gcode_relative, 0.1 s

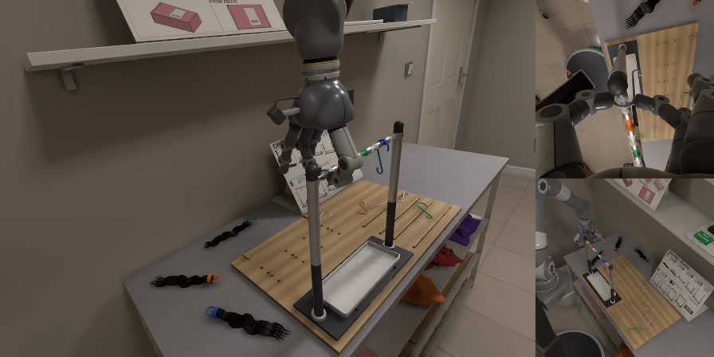R 480 89 360, 0 0 -100, 84 -54 1, 27, tips 0 -27 158, 30 100 174, 0 23 159, -30 103 173. Base. Camera 314 541 588, 49 -76 -42, -86 -49 -12

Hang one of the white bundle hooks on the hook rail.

G91 G1 X0.0 Y0.0 Z0.0 A0.0 B0.0 C0.0 S27.4
M100 (thumb) 0.0 -2.0 0.0
M100 (middle) 0.0 2.0 0.1
M100 (ring) 0.0 0.0 2.0
